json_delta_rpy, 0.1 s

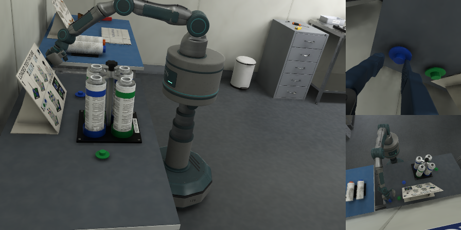R 795 -328 794, 52 1 -85, -1 100 0, 46. Base. Camera 1080 1515 1584, -48 -74 -48, -87 47 15

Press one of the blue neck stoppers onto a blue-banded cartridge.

{"arm": {"position": {"x": 0.3, "y": 0.4, "z": 0.0}, "rotation": {"roll": 0.2, "pitch": 0.2, "yaw": 0.0}, "grip": 0.06}}
